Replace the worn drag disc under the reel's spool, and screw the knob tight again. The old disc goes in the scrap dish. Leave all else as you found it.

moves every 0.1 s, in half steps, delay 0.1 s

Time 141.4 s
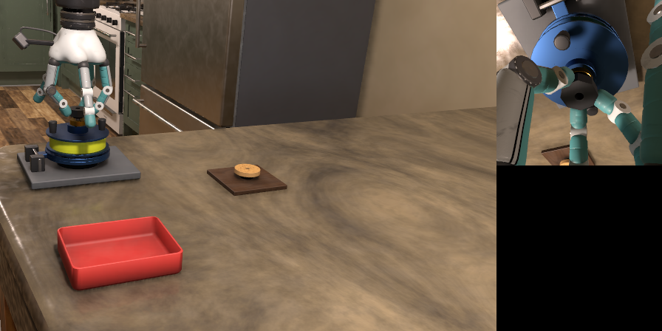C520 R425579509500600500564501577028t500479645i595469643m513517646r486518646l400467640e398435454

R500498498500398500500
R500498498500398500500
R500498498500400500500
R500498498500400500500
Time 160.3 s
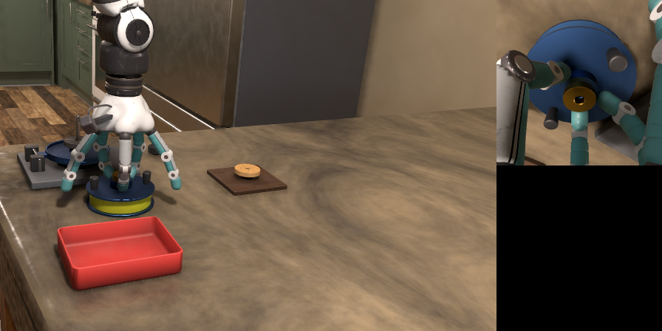C520 R453598476500600500473500596039t500472645i590471645m516523646r484522646l409471644e421443448

R496450500500506500500t500492501l486496490
R490434506500518500500i510497492l490497492
R478432522500536500500i506498495l493498494
R465440541500554500500i504499496
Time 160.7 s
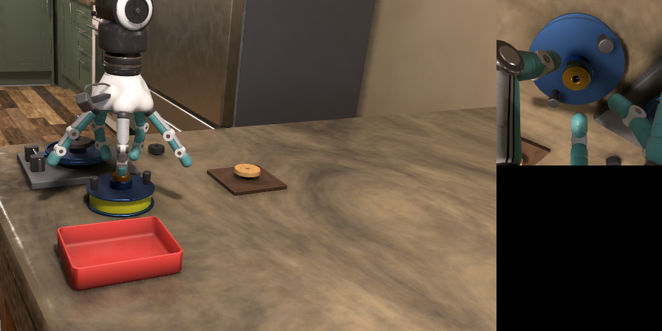C520 R452588477500600500479500598063t500460647i608465633m523532647r477532647l392465633e415436444

R451452559500564500500
R441464569500570500500i502499499l499499499
R438474575500574502500
R436484575500574502500
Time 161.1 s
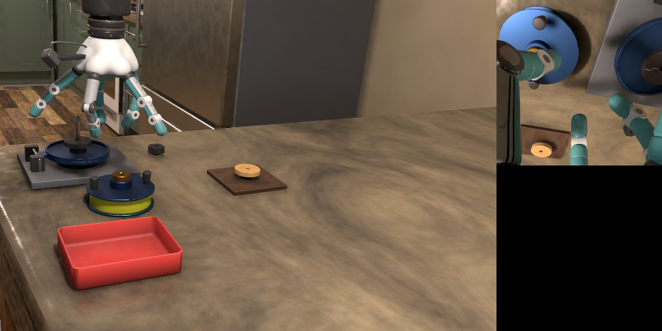C520 R442578489501600500526500597064t500460647i612464629m523532647r477532647l388464630e404431444

R441496567500564500500
R449504555502550500500
R463510541502532502500
R477516524502514502500
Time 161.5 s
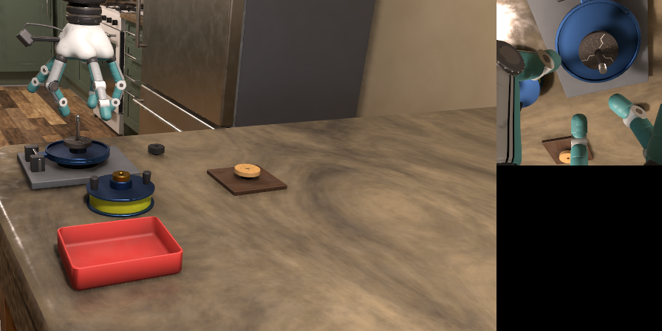C520 R429576505501600499568500573064t500460647i613463629m523532647r477532647l388463629e398433451

R490534510
R498552500
R500558498
R500554498
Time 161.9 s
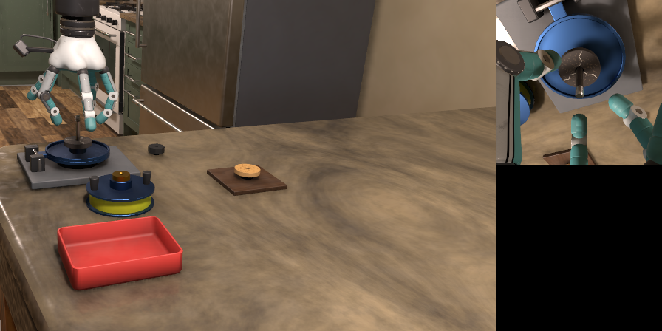C520 R425584508500600500572500569064t500460647i613463629m523532647r477532647l388463629e400437457

R500540496
R500524496
hold
R500500496
